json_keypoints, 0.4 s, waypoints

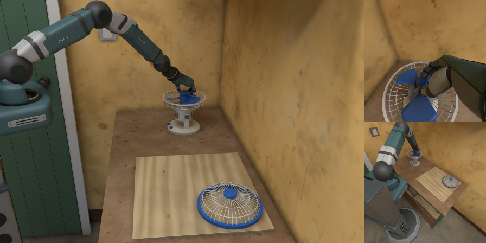R 793 130 203, 24 52 -82, 83 -55 -11, 28, tips 14 26 124, 24 68 125, 7 69 124. Base. Camera -32 -1189 777, 47 77 -43, 85 -52 1
{"arm": {"points": [764.5, 67.5, 301.1, 773.2, 143.4, 205.5, 812.7, 117.2, 200.2], "thumb": [14.2, 25.9, 124.1], "index": [24.3, 68.4, 125.3], "middle": [6.7, 68.6, 124.0]}, "base": [0.0, 0.0, 0.000]}

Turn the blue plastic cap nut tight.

{"arm": {"points": [778.7, 100.5, 315.3, 771.3, 135.9, 198.6, 816.7, 127.5, 202.4], "thumb": [15.1, 27.5, 123.6], "index": [24.2, 68.5, 125.2], "middle": [6.7, 67.6, 123.9]}, "base": [-0.1, 0.0, 0.000]}
